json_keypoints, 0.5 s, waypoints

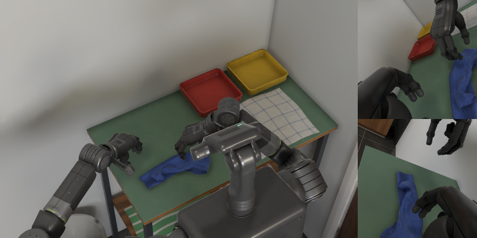R 422 -115 76, 1 2 -100, 48 88 2, 47, tips 15 15 125, 24 78 125, 6 78 125, -10 40 66, -21 39 59. L 480 79 132, 13 -22 -97, -47 84 -26, 34, tips 15 -22 125, 24 -71 125, 7 -72 125, -10 -40 66, -22 -39 59. Base. Camera -536 502 1588, 56 -33 -76, -51 -86 -1
{"right": {"points": [420.6, -117.0, 196.0, 405.7, -144.6, 75.4, 437.9, -85.8, 76.6], "thumb": [14.9, 15.5, 124.8], "index": [23.8, 77.5, 125.2], "middle": [6.3, 77.5, 125.1], "ring": [-10.1, 40.2, 65.6], "little": [-21.4, 39.2, 59.2]}, "left": {"points": [463.8, 106.0, 247.9, 466.9, 102.0, 125.0, 492.3, 56.2, 139.1], "thumb": [15.1, -22.3, 124.6], "index": [23.8, -71.4, 125.4], "middle": [6.5, -71.6, 125.1], "ring": [-10.0, -40.0, 66.1], "little": [-21.7, -39.4, 59.2]}, "base": [0.0, 0.0, 0.000]}

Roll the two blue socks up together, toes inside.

{"right": {"points": [432.0, -119.6, 140.0, 415.8, -150.0, 20.3, 447.9, -91.4, 19.7], "thumb": [14.7, 15.4, 124.7], "index": [23.4, 77.3, 125.0], "middle": [6.2, 77.3, 125.1], "ring": [-10.2, 40.1, 65.6], "little": [-21.5, 39.5, 58.6]}, "left": {"points": [463.8, 106.8, 247.7, 466.9, 102.5, 124.8, 492.2, 56.9, 138.9], "thumb": [15.3, -22.4, 124.6], "index": [24.1, -71.4, 125.6], "middle": [6.5, -71.8, 125.2], "ring": [-10.1, -40.0, 66.2], "little": [-21.0, -39.7, 58.4]}, "base": [0.1, 0.0, 0.000]}
